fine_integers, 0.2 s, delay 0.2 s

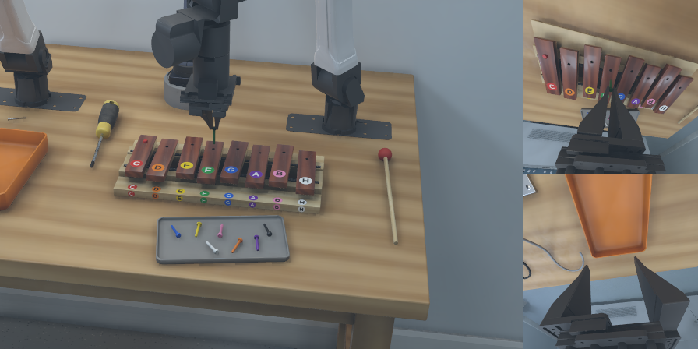R 400 -297 127, 3 -1 -100, -1 100 -1, 75. L 260 91 98, 5 1 -100, -4 100 1, 7. Camera 1522 289 816, -84 -8 -54, -11 99 4
39952,-29681,12685,-145,31143,-181,7500,25956,9081,9800,-567,30933,146,694

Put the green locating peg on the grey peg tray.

39945,-29669,12684,-152,31144,-181,7500,32544,12545,10051,-1671,28916,228,555
